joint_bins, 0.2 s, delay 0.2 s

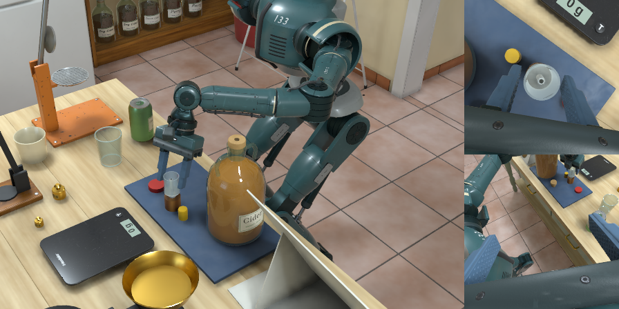R joints 114 40 -33 110 -58 92 18, 255 -86 462, 28 77 -57, 96 -24 14, 110. L joints 98 50 -92 75 -105 84 57, 609 384 97, 32 21 -92, 53 -85 -1, 50. Torso joints 273. Base. Camera 1032 1488 1054, -38 -71 -60, -89 46 1

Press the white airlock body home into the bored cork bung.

128 128 128 128 128 128 128 255 128 128 128 128 128 128 128 115 128 128 128 128
